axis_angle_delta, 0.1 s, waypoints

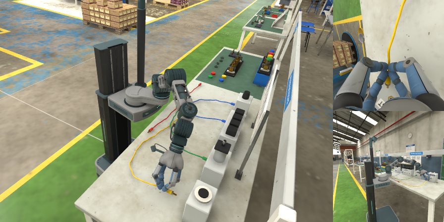R 620 -382 71, 15 -59 -80, 55 72 -43, 7, tips 0 -13 153, 12 0 152, 0 13 153, -13 0 153. Base. Camera 919 -820 866, -47 65 -60, 77 64 8

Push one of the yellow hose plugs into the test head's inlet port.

position: 2.4 1.8 -0.6; rotation: -0.75 0.58 -0.32 1.3; gripper: 0.0; thumb: 0.0 2.8 -2.2; index: -4.1 0.0 -3.9; middle: 0.0 -4.2 -3.9; ring: 4.2 0.0 -4.0
base: 0.0 0.0 0.0
